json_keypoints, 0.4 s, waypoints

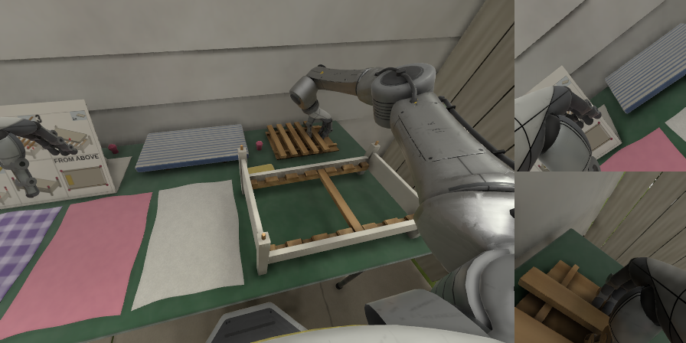R 763 -421 27, 0 1 -100, -1 -100 -1, 33, tips 15 26 134, 25 75 135, 6 75 135, -11 76 132. L 492 353 232, 0 0 -100, -100 0 0, 104, tips 9 10 133, 25 -112 135, 6 -113 135, -11 -113 131. Base. Head -12 46. Camera 134 -16 507, 68 -14 -72, -21 -98 0
{"right": {"points": [763.1, -421.3, 146.8, 763.2, -394.0, 27.0, 762.4, -447.2, 26.7], "thumb": [14.6, 26.1, 134.0], "index": [25.0, 75.4, 135.5], "middle": [6.3, 75.5, 135.0], "ring": [-11.4, 75.7, 131.6]}, "left": {"points": [492.3, 353.1, 352.1, 430.2, 353.0, 232.3, 553.9, 353.0, 232.0], "thumb": [8.8, 9.9, 133.1], "index": [24.9, -112.5, 134.8], "middle": [6.5, -112.6, 135.3], "ring": [-11.4, -113.2, 131.3]}, "base": [0.0, 0.0, 0.000], "head": [-0.208, 0.802]}

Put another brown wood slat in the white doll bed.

{"right": {"points": [763.2, -421.2, 146.8, 763.1, -400.1, 26.9, 762.6, -441.0, 26.7], "thumb": [15.9, 31.8, 134.0], "index": [25.0, 67.2, 135.5], "middle": [6.3, 69.1, 135.0], "ring": [-11.4, 66.0, 131.6]}, "left": {"points": [492.3, 353.5, 352.1, 430.3, 353.4, 232.2, 554.0, 353.4, 232.0]}, "base": [0.2, -0.3, 0.000], "head": [-0.207, 0.802]}
